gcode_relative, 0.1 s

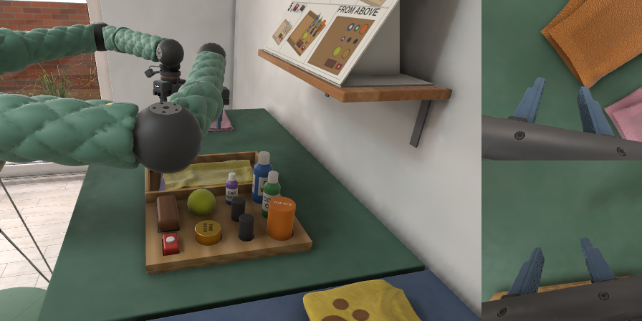R 759 102 88, -3 0 -100, 100 2 -3, 49. L 645 250 80, -6 -3 -100, 77 64 -6, 44. Base. Camera 587 -893 460, 24 86 -44, 97 -25 4

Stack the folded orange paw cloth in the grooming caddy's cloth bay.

T1 G91 G1 X-4.3 Y10.6 Z-1.1 A0.0 B0.2 C-0.3 S49.1
T2 G91 G1 X1.5 Y15.0 Z-0.9 A-0.2 B0.1 C-3.0 S46.1
